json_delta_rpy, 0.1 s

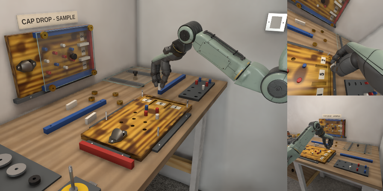R 522 299 102, 1 3 -100, 96 29 2, 0, tips 19 46 148, 31 70 150, 7 62 148, -14 51 67. Base. Camera -375 684 455, 87 -30 -39, -32 -95 0

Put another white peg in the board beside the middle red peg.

{"arm": {"position": {"x": -10.7, "y": 21.0, "z": 0.0}, "rotation": {"roll": 0.1, "pitch": -0.1, "yaw": -1.2}}}
